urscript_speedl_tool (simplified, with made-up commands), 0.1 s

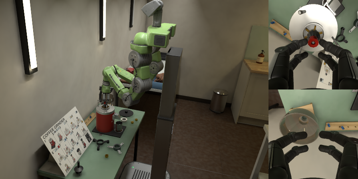R -193 891 1924, -25 97 7, -26 0 -97, 24, tips 18 -20 130, 18 20 131, -18 20 131, -18 -20 131. L -195 831 1628, -12 99 -5, 41 0 -91, 26, tips 18 21 147, 18 -21 147, -18 -21 147, -18 21 147. Base. Camera 1811, 3 40 92, 100 -7 0

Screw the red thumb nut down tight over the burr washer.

right: speedl(in_tool([0.000, 0.000, 0.000, 0.00, 0.00, 0.00]), a=5)
right: rq_move(207)
right: set_thumb([0.000, 0.000, 0.000])
right: set_index([0.000, 0.000, 0.000])
right: set_middle([0.000, 0.000, 0.000])
right: set_ring([0.000, 0.000, 0.000])
left: speedl(in_tool([0.000, 0.002, -0.003, -0.04, 0.00, -0.34]), a=5)
left: rq_move(207)
left: set_thumb([0.000, -0.019, 0.000])
left: set_index([0.000, 0.017, 0.000])
left: set_middle([0.000, 0.012, 0.001])
left: set_ring([0.000, -0.012, 0.000])
set_base([0.000, 0.000, 0.00])
